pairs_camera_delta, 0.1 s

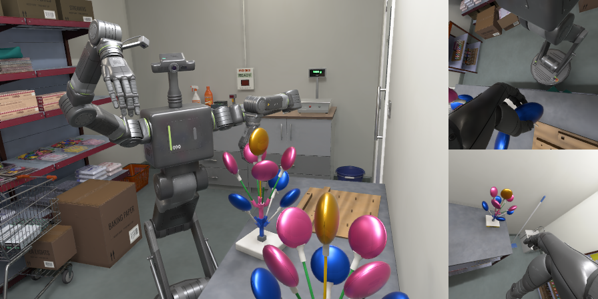R -256 -112 942, 6 96 28, 47 22 -85, 96, tips 15 -12 123, 21 106 124, 4 106 125, -13 107 122, -28 104 102. L 133 29 1489, 50 79 34, 81 -57 13, 32, tips 15 -23 126, 22 -69 125, 4 -71 127, -10 -40 66, -21 -39 59. Base. Camera 1547, -6 -96 -28

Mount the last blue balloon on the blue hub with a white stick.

R: position x=+0 y=+1 z=-1 | L: position x=-53 y=+5 z=-25 rotation rx=+3.4 ry=+11.2 rz=-1.6 grip=-15 thumb thumb_x=+1 thumb_y=-15 thumb_z=-3 index index_x=-1 index_y=+7 index_z=-1 middle middle_x=+0 middle_y=+7 middle_z=-2 ring ring_x=+0 ring_y=-1 ring_z=+0 little little_x=+0 little_y=+0 little_z=+0 | base forward=+0 left=+0 turn_left=+0.0
